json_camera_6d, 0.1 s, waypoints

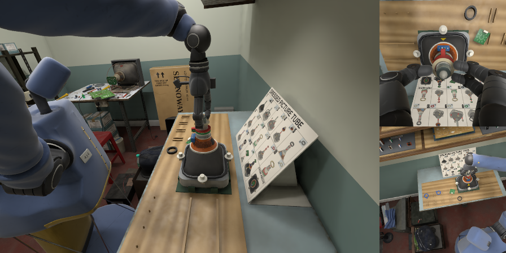R 44 -17 632, 8 88 47, 20 -48 86, 41, tips 0 -33 159, 15 30 160, -15 30 161. Base. Camera 522, -8 -88 -48
{"arm": {"position": [0.044, -0.017, 0.632], "rotation": [-0.977, -0.022, 0.211, 0.196, -0.477, 0.857], "gripper": 0.041, "thumb": [0.000, -0.033, 0.159], "index": [0.015, 0.030, 0.160], "middle": [-0.015, 0.030, 0.161]}, "base": [0.000, 0.000, 0.000]}

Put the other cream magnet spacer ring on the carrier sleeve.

{"arm": {"position": [0.045, -0.013, 0.634], "rotation": [-0.977, -0.025, 0.210, 0.196, -0.483, 0.853], "gripper": 0.023, "thumb": [0.000, -0.027, 0.157], "index": [0.015, 0.025, 0.158], "middle": [-0.015, 0.025, 0.159]}, "base": [0.000, 0.000, -0.001]}
